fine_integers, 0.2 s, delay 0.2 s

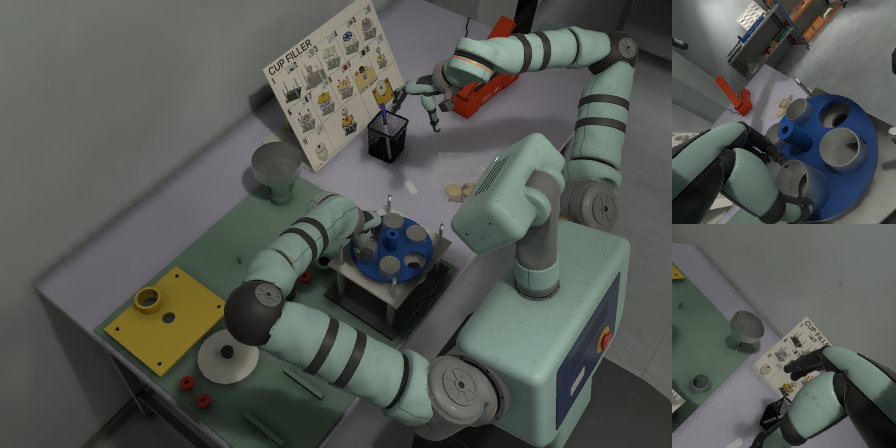R 475 -240 1096, 0 0 -100, 100 0 0, 81, tips 13 -10 103, 18 89 104, 3 90 105. L 428 -20 935, 0 0 -100, 0 100 0, 26, tips 13 -11 105, 12 -62 105, 6 -38 53. Base. Camera -29 643 1993, 40 -49 -78, -78 -62 -1
47494,-23955,109573,-22202,-22198,10,8060,1259,-1035,10330,1784,8898,10428,338,8962,10528,42754,-1996,93528,-64,31383,40,2599,1295,-1139,10461,1245,-6237,10521,553,-3757,5268,0,0,0

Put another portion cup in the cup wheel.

47506,-23943,109567,-22197,-22192,22,8060,1258,-1031,10331,1784,8896,10429,337,8961,10529,42686,-2003,92570,-59,31380,39,1099,1370,-2311,10329,1374,-5160,10335,554,-3710,5300,6,3,-1
